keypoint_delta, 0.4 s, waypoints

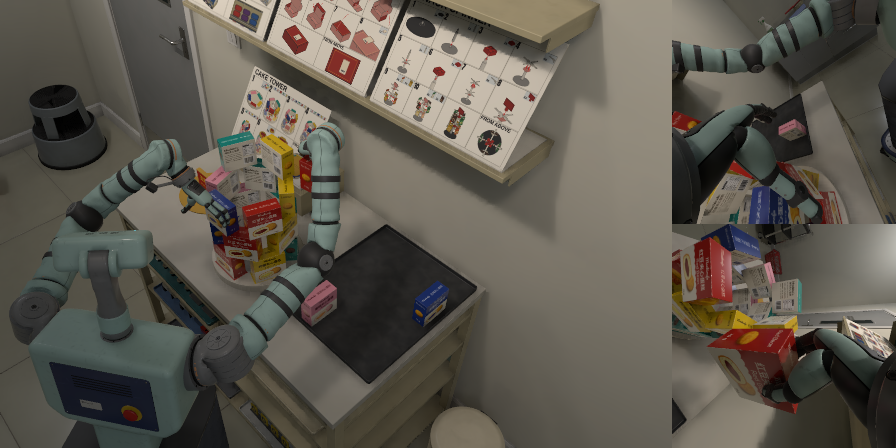R -42 959 1255, 34 83 44, -80 0 60, 40, tips 13 13 105, 18 66 105, 3 66 106. L -343 1058 1119, 0 100 -4, -92 2 39, 81, tips 13 27 93, 18 -105 94, 4 -105 95. Base. Camera 1417, 1 69 72, 100 -1 0

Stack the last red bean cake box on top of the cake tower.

R419443501481501517500501493t500514498i500492499m500494499 L499500500t500500500i500500500m500499500 B500500500
